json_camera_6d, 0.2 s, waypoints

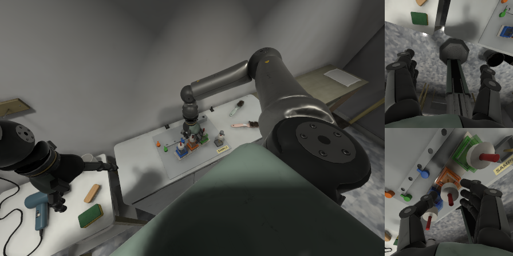R 0 57 804, 4 60 80, 97 16 -17, 46, tips 0 -33 145, 23 31 147, 0 31 147, -23 30 146. L -309 165 402, 0 60 80, 78 -50 38, 126, tips 0 76 145, 23 -74 147, 0 -74 147, -23 -74 147. Base. Head -39 53. Camera 802, 0 -60 -80
{"right": {"position": [0.000, 0.057, 0.804], "rotation": [0.228, -0.783, 0.579, 0.973, 0.158, -0.169], "gripper": 0.046, "thumb": [0.000, -0.033, 0.145], "index": [0.023, 0.031, 0.147], "middle": [0.000, 0.031, 0.147], "ring": [-0.023, 0.030, 0.146]}, "left": {"position": [-0.309, 0.165, 0.402], "rotation": [-0.629, -0.622, 0.466, 0.777, -0.503, 0.378], "gripper": 0.126, "thumb": [0.000, 0.076, 0.145], "index": [0.023, -0.074, 0.147], "middle": [0.000, -0.074, 0.147], "ring": [-0.023, -0.074, 0.147]}, "base": [0.000, 0.000, 0.000], "head": [-0.680, 0.926]}

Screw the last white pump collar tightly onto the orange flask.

{"right": {"position": [-0.001, 0.059, 0.803], "rotation": [-0.281, -0.769, 0.574, 0.959, -0.250, 0.135], "gripper": 0.047, "thumb": [0.000, -0.033, 0.145], "index": [0.023, 0.031, 0.147], "middle": [0.000, 0.031, 0.147], "ring": [-0.023, 0.031, 0.147]}, "left": {"position": [-0.309, 0.164, 0.402], "rotation": [-0.629, -0.622, 0.465, 0.777, -0.504, 0.378], "gripper": 0.126, "thumb": [0.000, 0.076, 0.145], "index": [0.023, -0.074, 0.147], "middle": [0.000, -0.074, 0.147], "ring": [-0.023, -0.074, 0.147]}, "base": [0.000, 0.000, 0.000], "head": [-0.679, 0.926]}
